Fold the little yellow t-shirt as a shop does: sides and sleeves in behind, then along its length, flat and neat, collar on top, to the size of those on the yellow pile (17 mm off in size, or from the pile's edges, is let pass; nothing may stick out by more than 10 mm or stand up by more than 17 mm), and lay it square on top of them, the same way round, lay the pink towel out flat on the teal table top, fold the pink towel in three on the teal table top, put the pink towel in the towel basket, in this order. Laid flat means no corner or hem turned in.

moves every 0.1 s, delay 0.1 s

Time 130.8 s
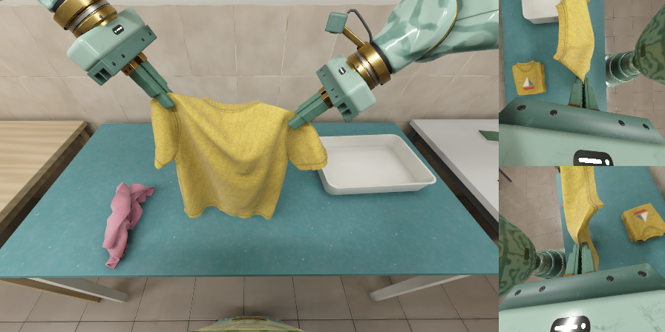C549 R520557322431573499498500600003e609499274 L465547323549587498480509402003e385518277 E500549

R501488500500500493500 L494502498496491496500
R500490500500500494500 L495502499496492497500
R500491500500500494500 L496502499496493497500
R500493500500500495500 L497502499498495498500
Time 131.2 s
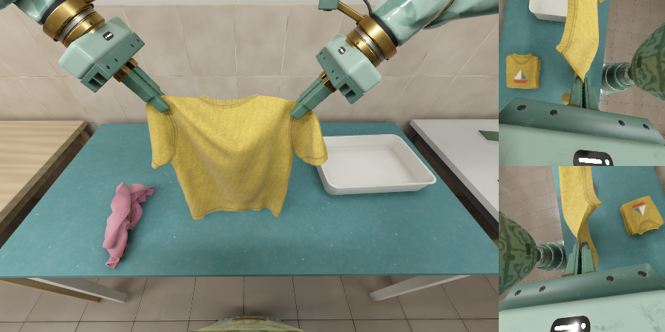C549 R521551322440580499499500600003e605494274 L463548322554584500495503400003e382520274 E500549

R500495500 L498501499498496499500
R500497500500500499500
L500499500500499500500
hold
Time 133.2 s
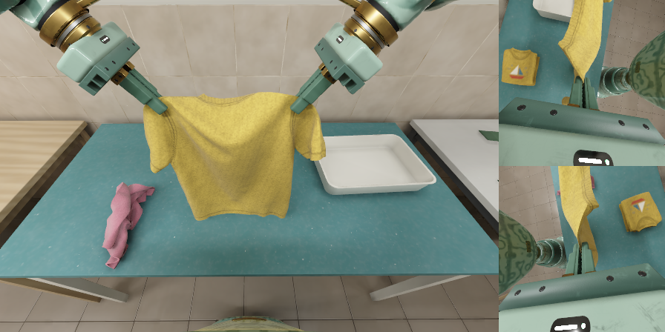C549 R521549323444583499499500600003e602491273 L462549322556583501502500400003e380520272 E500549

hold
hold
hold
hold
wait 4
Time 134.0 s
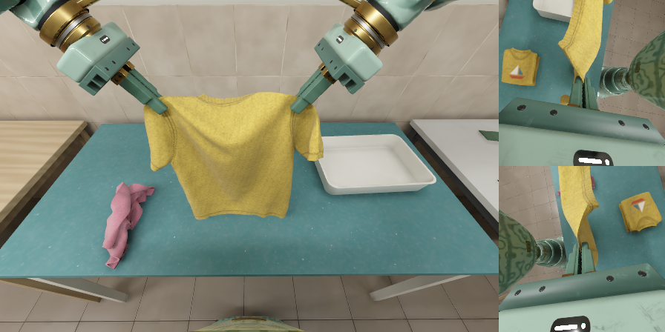C549 R521549323444583499499500600003e602491273 L462549322556583501502500400003e380520272 E500549

R501499497 L500499497500500499500
R501499496 L499499495
R501499494500500501500 L499500494500500499500
R501500492500500502500e510507498 L499500493500500498500
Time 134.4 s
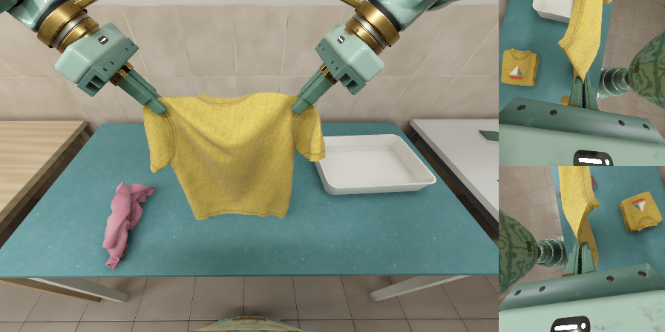C549 R521549322444583499499500600003e603491273 L461549321556583501502500400003e379521271 E500549

R502500491500500502500e513509497 L499500491500500498500
R503500491500500502500e511507496 L499499491500500498500
R502499490500499502500e510505495 L498499490500500498500
R502499490500500502500 L498500489499500498500
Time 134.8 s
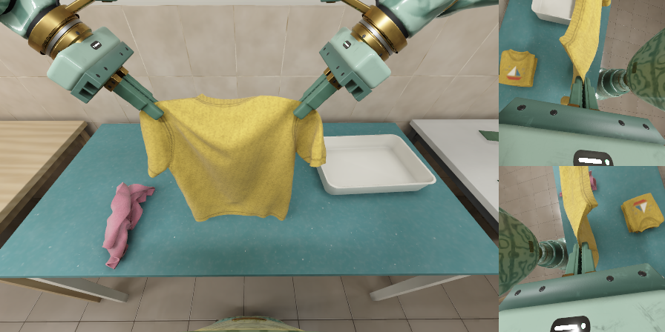C549 R521549319441581499499500600003e607494271 L461549318559581501502501400003e377522269 E500549

R502499490500500502500 L498500489499500497500
R502499489500500503500 L498499490500500497500
R502500490 L498499490500500498500
R502500491500500502500 L499500491500500498500
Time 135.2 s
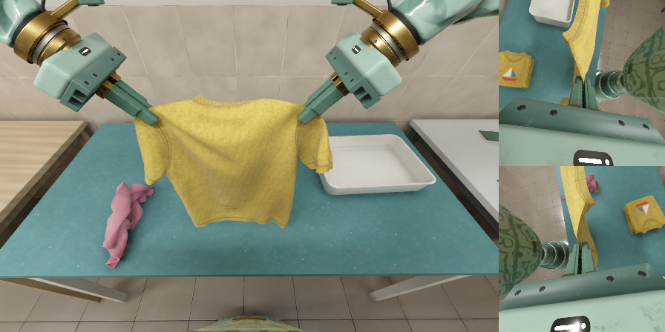C549 R522549314438579499499500600003e611495269 L460549314562579501502500400003e374524265 E500549

R501500492 L499500492500501498500
R501499493500500502500 L499500493500501498500
R501499494 L499500494
R501499496 L499499496
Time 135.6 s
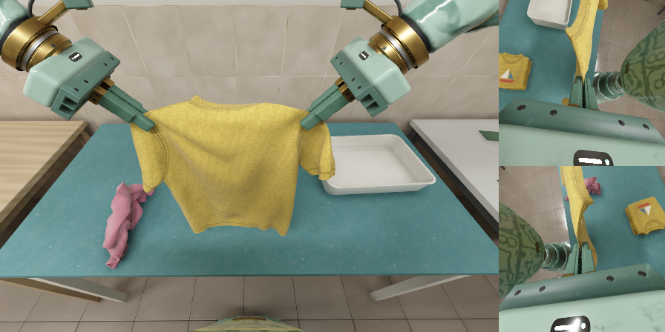C549 R523549311436577499499500600003e614496267 L460549310564577501501500400003e373525262 E500549

R501500498
hold
hold
hold
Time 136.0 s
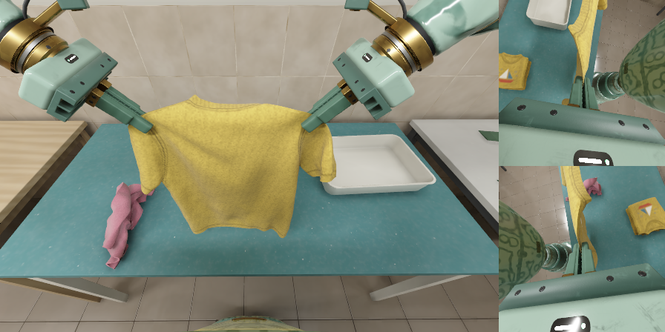C549 R523549310436577499499500600003e614497266 L459549309564577501501500400003e372525262 E500549

hold
L500500499
hold
hold
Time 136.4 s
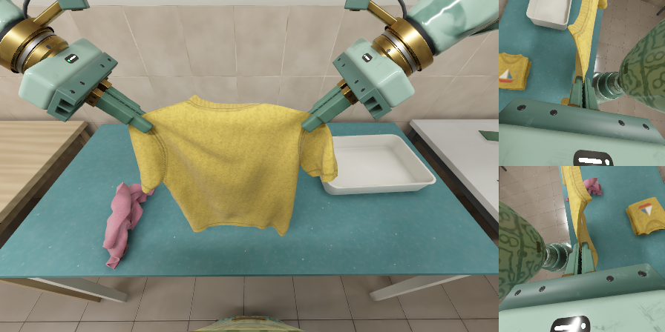C549 R523549310436577499499500600003e614497266 L459549309564577501501500400003e372525262 E500549

hold
hold
hold
hold
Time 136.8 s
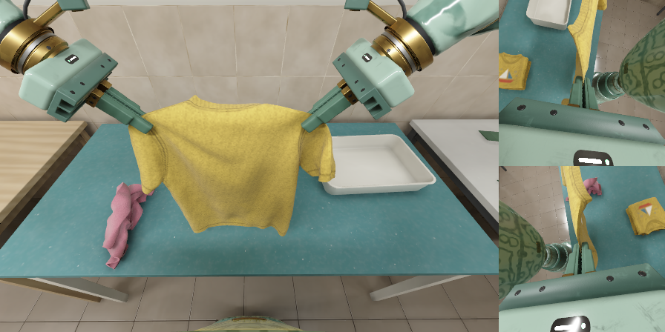C549 R523549310436577499499500600003e614497266 L459549309564577501501500400003e372525262 E500549

hold
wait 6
B494499500
B481499500
B465498500
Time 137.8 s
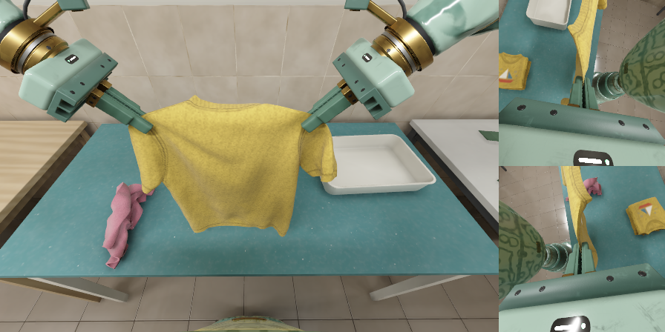C549 R523549310436577499499500600003e615497265 L459550309564577500501500400003e372525261 E500549

B453497501
B447497502
B445497501
B446497501
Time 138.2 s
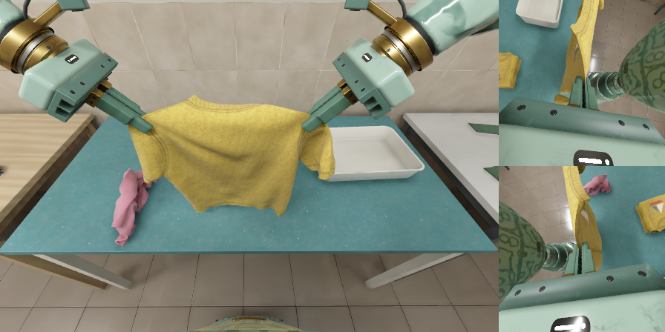C549 R523549310436577499499500600003e614497267 L459549309564577501501500400003e372525262 E500549

B456498501
B467499501
B482499500
hold
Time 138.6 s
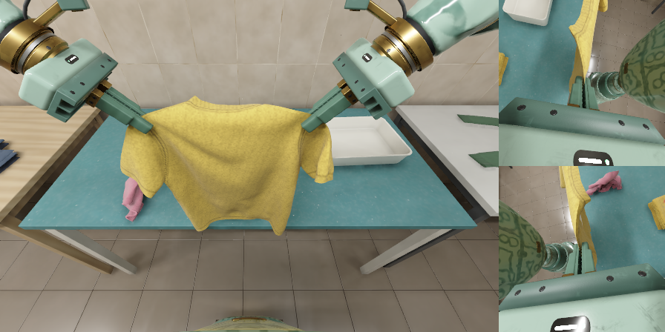C549 R523549310436577500499499600003e614497267 L459549309564577501501501400003e372525263 E500549

hold
hold
hold
hold
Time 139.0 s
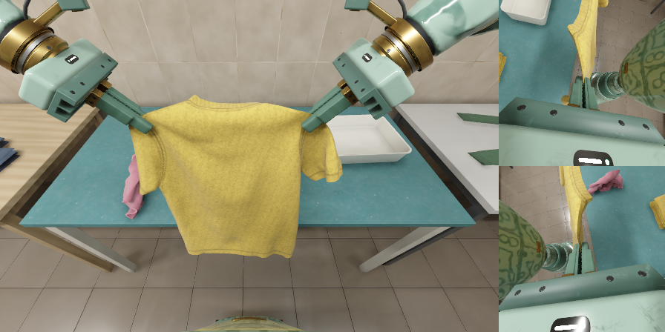C549 R523549310436577499499500600003e614497265 L459549309564577500501500400003e372525261 E500549

R500502500 L500501500
R500506502e502509502 L500506501e500511503
R500511501e503518504 L500511501e500521505
R500516499e504524504 L500516500e500526506
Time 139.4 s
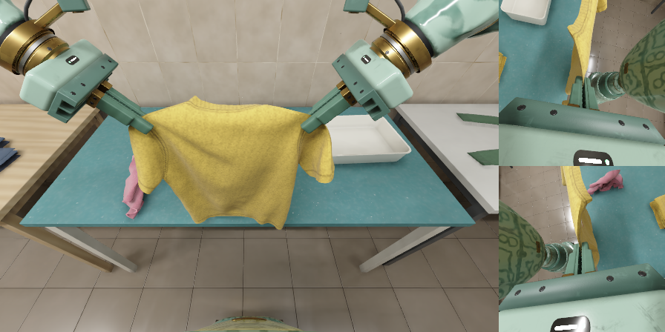C549 R523550310436577499499500600003e615497266 L459550309564577501501500400003e372526262 E500549

R500520499e505527505 L500520500e499529506
R500523500499500500500e505529507 L500524500499500500500e499531505
R501526501e505529507 L500527500e499530505
R500524500e504527506 L500525500e499528504
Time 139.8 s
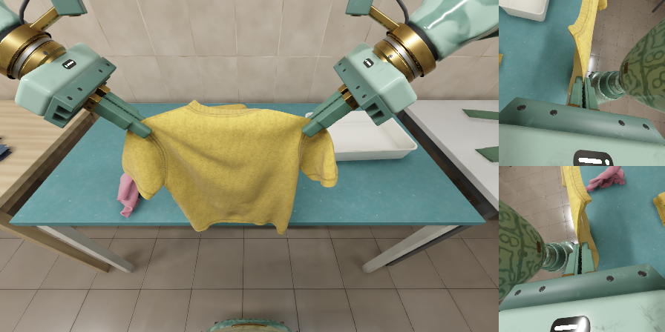C549 R523550308436577499499500600003e617501266 L459550307564577500501500400003e372530262 E500549

R500520499e504525504 L500519500e499524504
R500519500e504525504 L500518499e499524504
R500520500e504526505 L500520499e499525504
R500520500e504525505 L500520500e499524504
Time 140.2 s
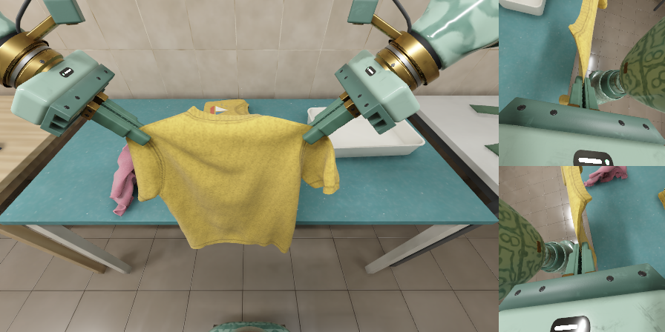C549 R523551305436577499499500600003e618503265 L459551304564577500501499400003e371533260 E500549

R500518500e503524505 L500519500e499523505
R500520499e504526505 L500520500e499524505
R500522499e504528506 L500522499e499525505
R500522500e504528506 L500522500e498526505
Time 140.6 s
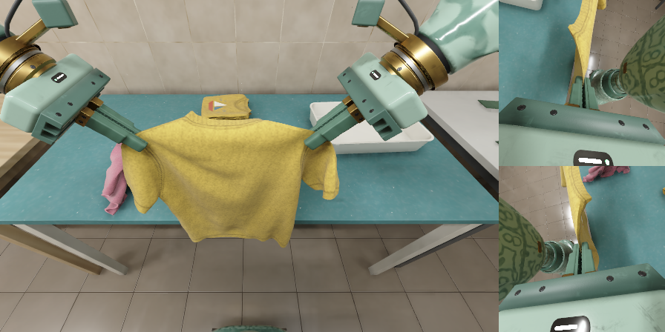C549 R523551301436577499499500600003e620505264 L459551300564577500501499400003e371534258 E500549

R500521500e504528507 L500521500e499526505
R500519499e504526506 L500519499e499522504
R500517499e503524505 L500517499e499520504
R500518499e503526506 L500519499e499523505
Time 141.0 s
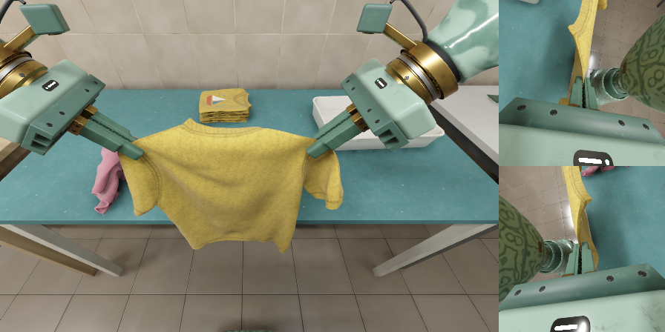C549 R523552297436577499499501600003e621508263 L459552296564577500501499400003e370536256 E500549

R500521500e504529507 L500521499e499525506
R500522500e504531508 L500522500e498526506
R500522498e504533509 L500521499e499526506
R500520498e504532509 L500521499e498525505
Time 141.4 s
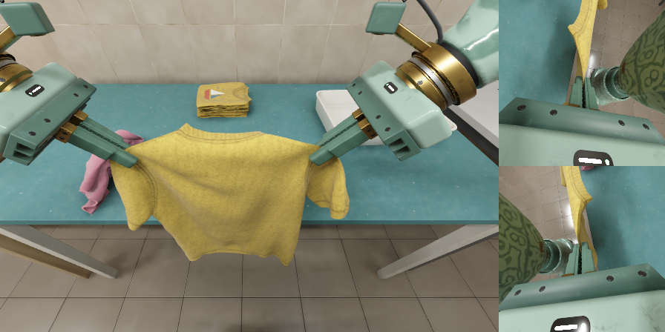C549 R523550292436577499499501600003e623510261 L460550291564577500501499400003e369536253 E500549

R500517499e504531509 L500518499e499524506
R500513499e503528508 L500513498e499521507
R500507498e502522507 L500507498e500515506
Re501514504 L500502498e500508503
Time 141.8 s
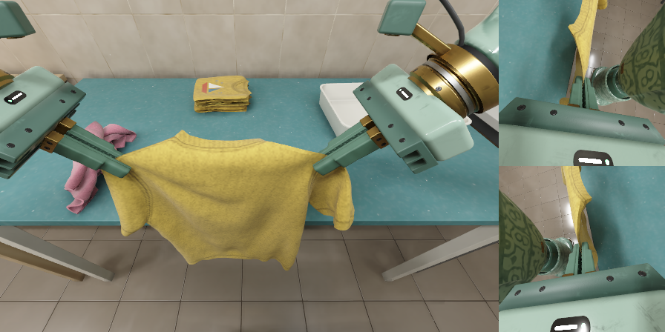C549 R523549287436577499499500600003e624514259 L459549286564577500501499400003e369537251 E500549

hold
L500500499501500500500
hold
hold
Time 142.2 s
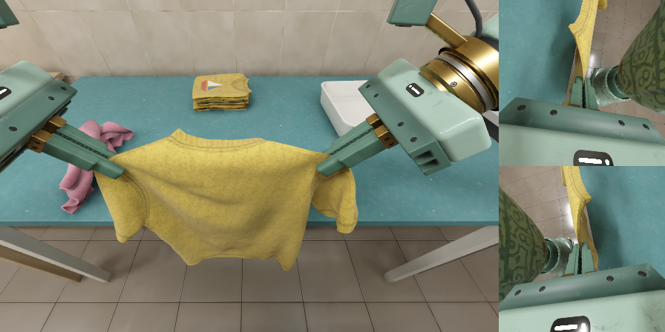C549 R523547285436577499499500600003e625515260 L460547285564577500501500400003e369537251 E500549

hold
R500500499501500500500
hold
hold
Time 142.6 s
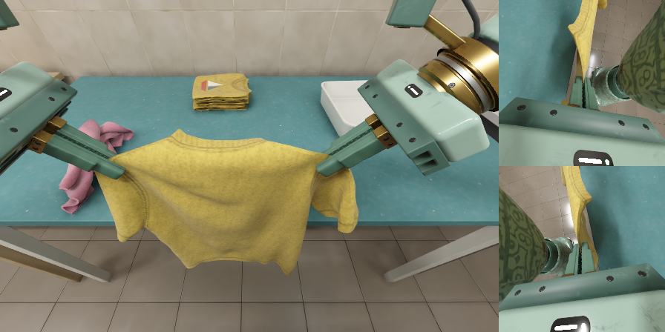C549 R523548285436577499499500600003e625515260 L459548285564577501501500400003e368537250 E500549

hold
hold
hold
hold
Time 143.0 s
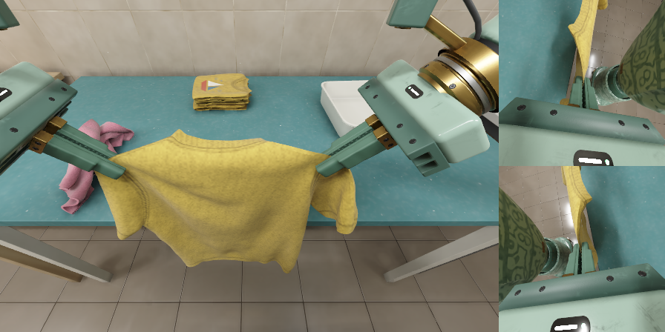C549 R523548285436577499499500600003e625515260 L459548285564577501501500400003e368537250 E500549

hold
hold
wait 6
R500504500 L500504499
R500509500 L500509499
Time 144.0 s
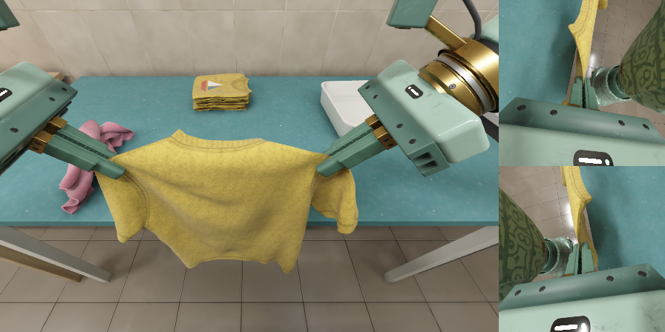C549 R523548285436577499499500600003e625515260 L459548285564577501501500400003e368537250 E500549

R501513500 L500513500
R501515500 L501515500
R501518501 L500517501
R500520501500500501500 L500519501
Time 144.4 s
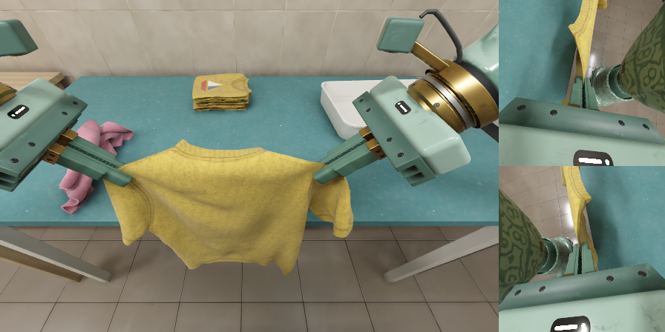C549 R523553286436577499499500600003e625518260 L460553285564577500501500400003e368539249 E500549

R500520501 L500520501
R501521501 L500521501
R501522502 L500522501500500499500
R501523502 L500522502
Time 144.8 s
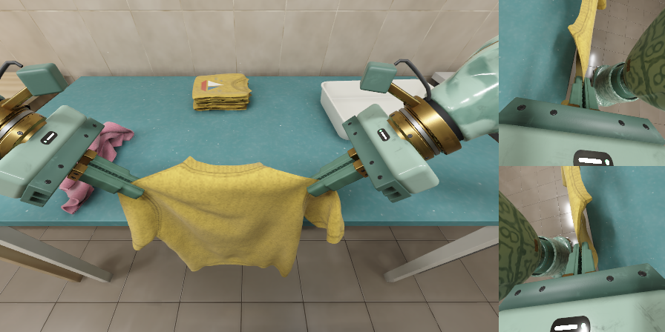C549 R523562286435576499498500600003e626522260 L460562285564577500501500400003e367542247 E500549

R501523502500501501500 L500522502
R501522502 L500521502500499500500
R501520502 L500520502500499499500
R500520502 L500520503
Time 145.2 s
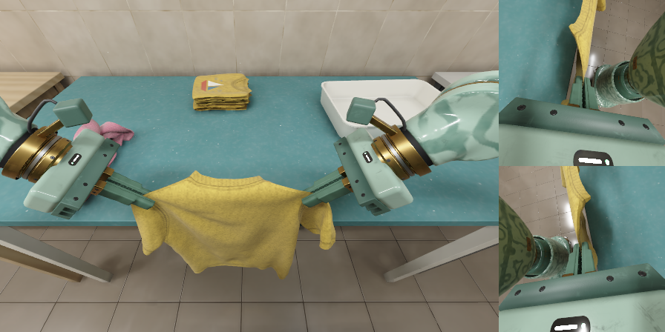C549 R524572287434575499499500600003e627526261 L460572286565576500501500400003e367545244 E500549

R500518503501500501500 L500518503
R501516503 L500516503500500499500
R501513503 L500512503
R500510503500500501500e498502502 L499510503
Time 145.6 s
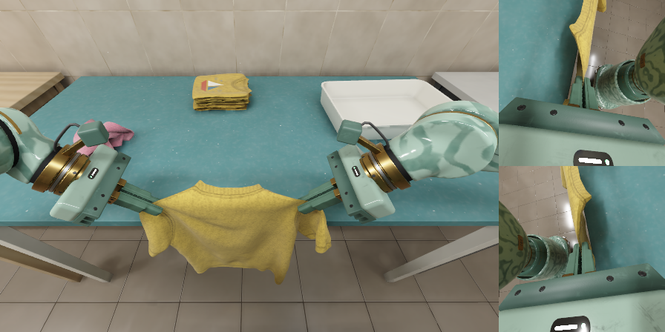C549 R524580289434575500499499600003e627530262 L460580288566575500501500400003e367548243 E500549

R500508504499500501500 L499509504499500500500
R501507505 L500507506
R500506508498501500500 L500506508498500500500
R500505510497501500500 L500505509497500500500
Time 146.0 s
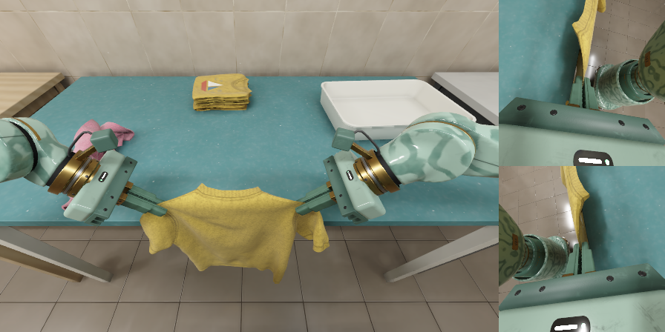C549 R524584291433574499499500600003e626532263 L460584290567575499501499400003e367550244 E500549

R500505511496500500500 L500505511497499500500
R500505512496500500500 L500505513497499500500
R500504513497500500500 L500504514496500500500
R500504514497500500500 L500504514496500500500
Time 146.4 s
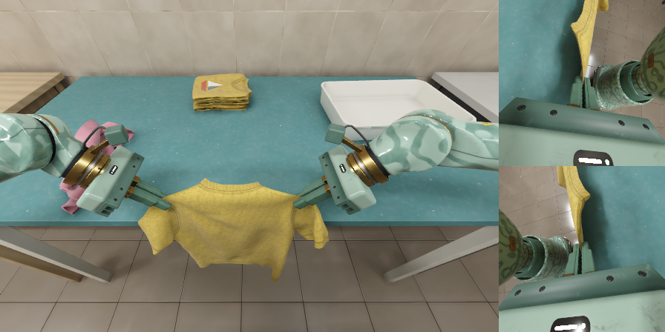C549 R524587296433574495500506600003e624533266 L460587295567574496501494400003e370553248 E500549

R500503515496500500500 L500503515496500500500
R500503515496500500500 L500503515497500500500
R500502515497500500500 L499502514498499500500
R500501514498500500500 L499501514498499500500
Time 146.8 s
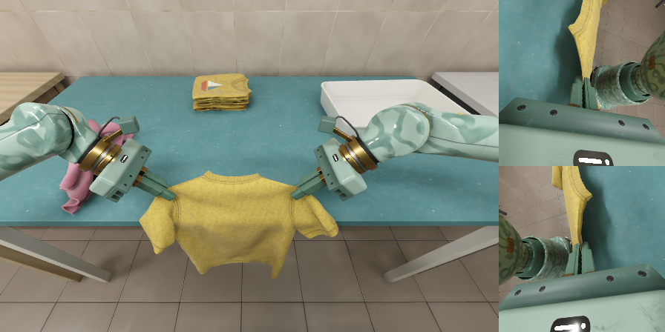C549 R524588302433574491499512599003e621534270 L460589301567574491500488401003e373556254 E500549

R500500514 L500501515498500500500
R500501515499500500500 L500501516498500500500
R500501516498500500500 L500501516
R499500517 L500500517499500500500
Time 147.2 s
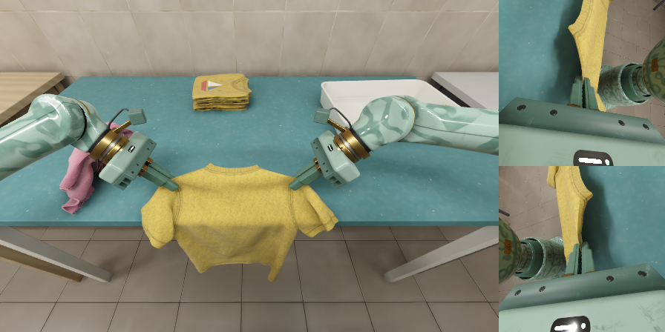C549 R524589309433574489499514599003e618535273 L460589308567573489501485401003e376557259 E500549

R500500519499501500500 L500500519498500500500
R500500520498501500500 L500500520
R500500520 L500500520499499500500
R500500519499500500500 L500500519499499500500
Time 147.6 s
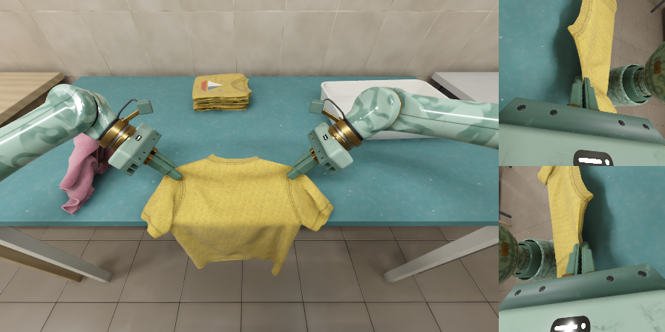C549 R524590317433573487500517599003e614536277 L459590316567573487501482402003e380558265 E500549

R500500519499500500500 L500500519499500500500
R500500518 L500500518499500501500
R500500517499500500500 L500500517
R500499515 L500500516500499500500
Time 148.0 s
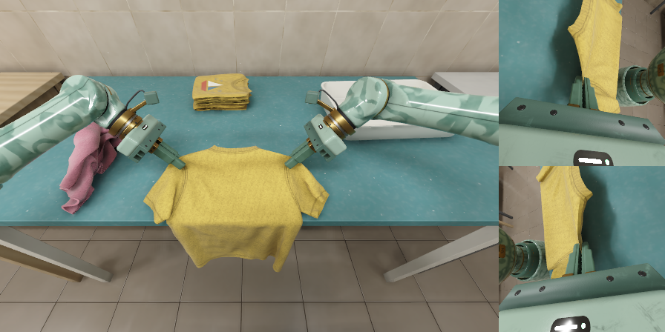C549 R524590325433573486499519598003e609537281 L459590324567573486501480402003e385558270 E500549

R500499513 L500500513
R499499512 L500499511499500500500
R500499509500501500500 L500499509
R500500506 L500499507
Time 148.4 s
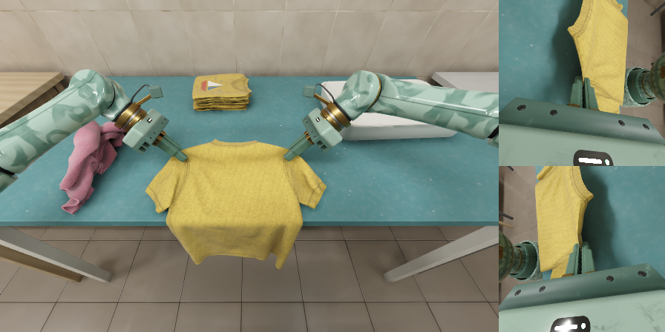C549 R523590332433573485499520598003e605537284 L459590331567573485501479402003e389558274 E500549

R500500503500500500500
hold
hold
hold
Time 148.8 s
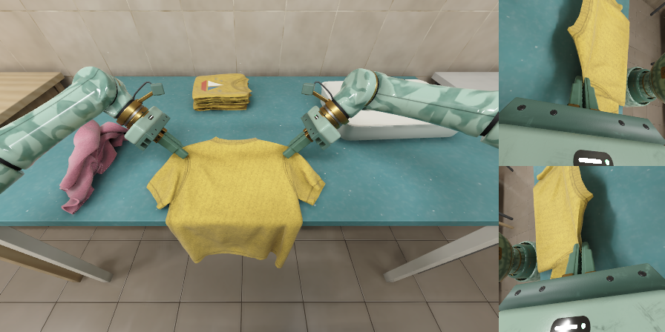C549 R523590333433573485499520598003e603537285 L459590332567573485501479402003e391557276 E500549

hold
hold
L499500499
hold
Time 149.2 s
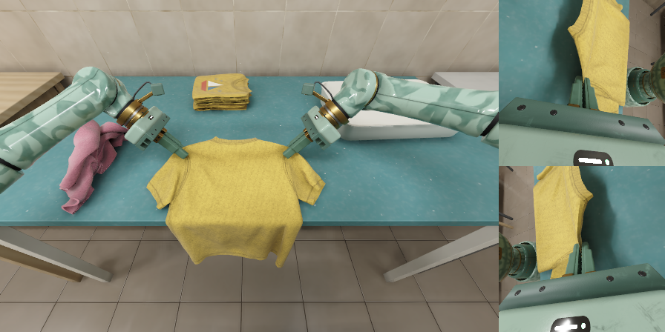C549 R523590333433573485499520598003e603537285 L459590332567573485501479402003e391558276 E500549

hold
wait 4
B502500500
B504500500
B506500500
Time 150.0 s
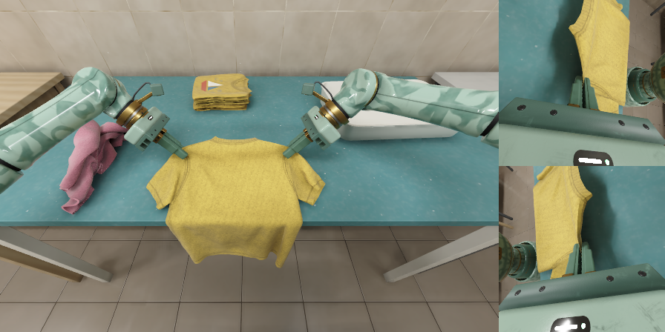C549 R523590333433573485500520598003e603537285 L459590332567573485501479402003e391558276 E500549

B508500500
B510500500
B511500500
B513500500
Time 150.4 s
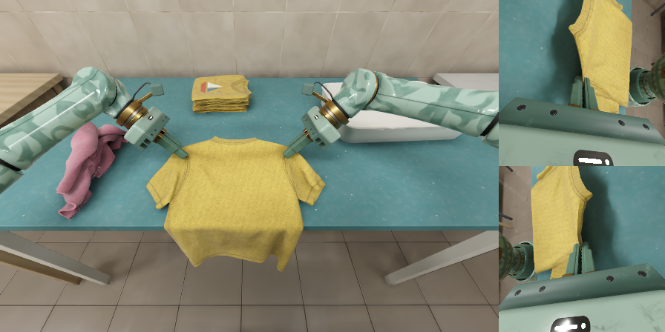C549 R523590333433573485500520598003e603537285 L459591332567573485501479402003e391558276 E500549

B514500500
B516500500
B517500500
B518500500
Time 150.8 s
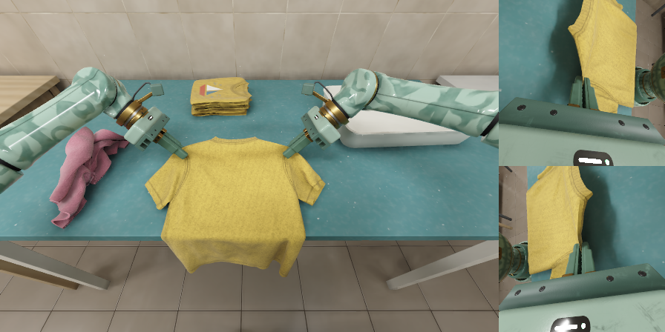C549 R523590333433573485500520598003e603537285 L459591332567573485501479402003e391558276 E500549

B519500500
B519500500
B519500500
B519500500
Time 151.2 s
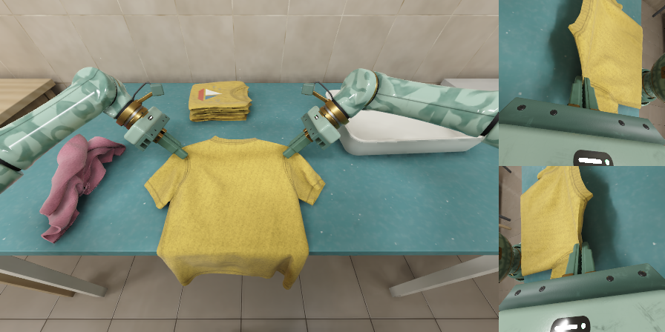C549 R523590333433573485500520598003e603537285 L459591332567573485501479402003e391558275 E500549

B519500500
B519501500
B519501500
B518500500
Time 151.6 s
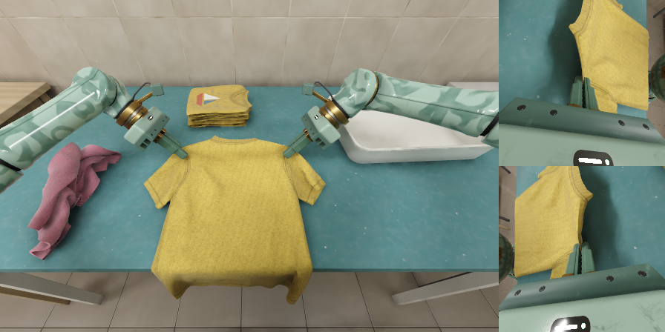C549 R523590333433573485499520598003e603537285 L459591332567573485501479402003e391558276 E500549

B516500500
B515500500
B513500500
B512500500
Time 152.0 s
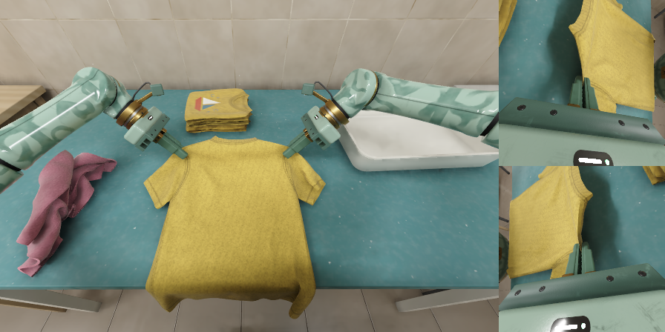C549 R523590333433573485499520598003e603537285 L459591332567573485501479402003e391558276 E500549

B511500500
B509500500
B506500500
B504500500
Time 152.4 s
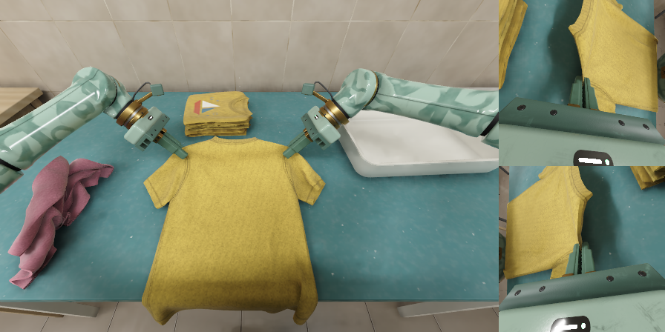C549 R523590333433573485499520598003e603537285 L459591332567573485501479402003e391558275 E500549

hold
hold
hold
hold
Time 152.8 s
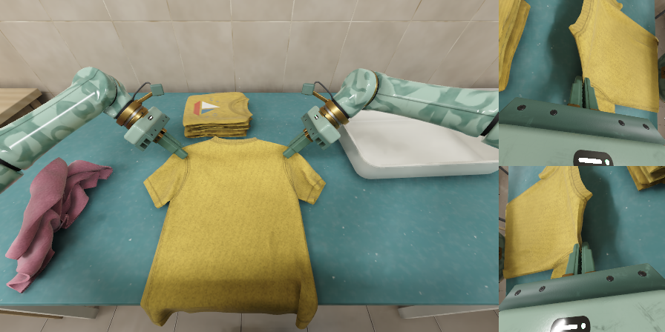C549 R523590333433573485499520598003e603537285 L459591332567573485501479402003e391558276 E500549

hold
hold
hold
hold
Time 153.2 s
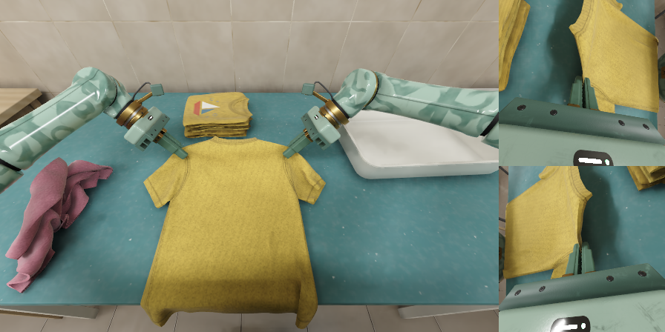C549 R523590333433573485500520598003e603537285 L459591332567573485501479402003e391558276 E500549

hold
hold
hold
R500500501501500499500 L500500501501500501500
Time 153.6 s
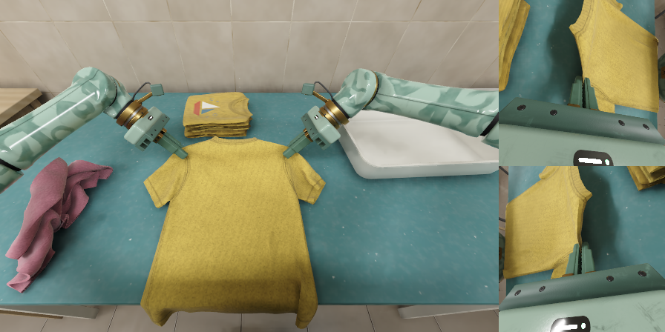C549 R523590333433573485500520598003e603537285 L459591332567573485501479402003e391558276 E500549

R500501502 L500501502
R500502503502500498500 L500502503502500502500
R500503504503500497500 L500502505503500503500
R500503506504500497500 L500502506504500503500
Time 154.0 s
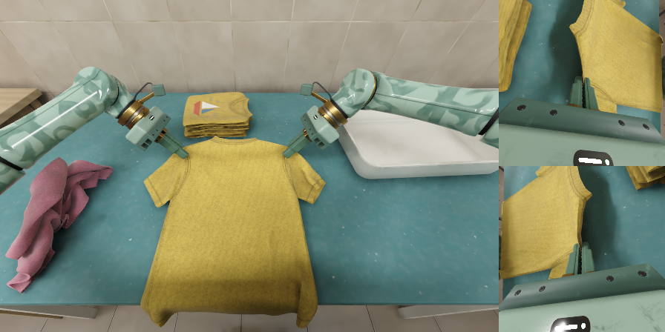C549 R523591335435575487500518598003e603537286 L459591334565575487501481402003e391558276 E500549

R500503506504500496500 L500503506505500504500
R500504507505500496500 L499504507505500504500
R500504507505499496500 L499504507505500504500
R500505507505499495500 L500504508505500504500
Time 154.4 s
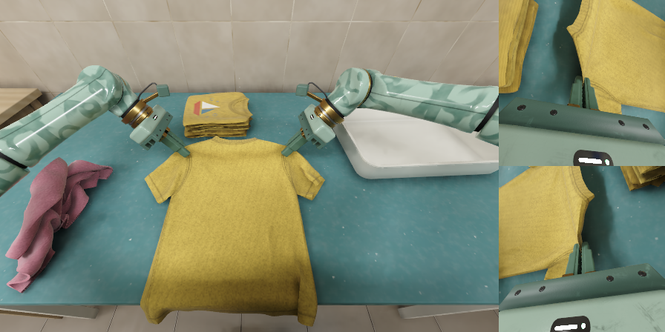C549 R523593338439579491500511599003e601536287 L459593337561579491502488401003e392557277 E500549

R500504508505500495500 L501504508505500505500
R500504508505500496500 L500504508505500505500
R501504507505500496500 L500504508506500504500
R500505507505500495500 L500504508506500504500
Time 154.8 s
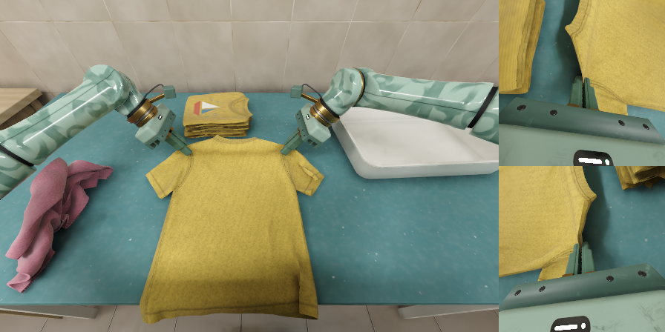C549 R523595341444583497500504600003e599535288 L459595340555583497502495400003e394557278 E500549

R500504507505500495500 L500504507505500504500
R500504507505500496500 L499503506504500504500
R500504506504500497500 L499503506504500504500
R500503505503500497500 L500502506504500503500
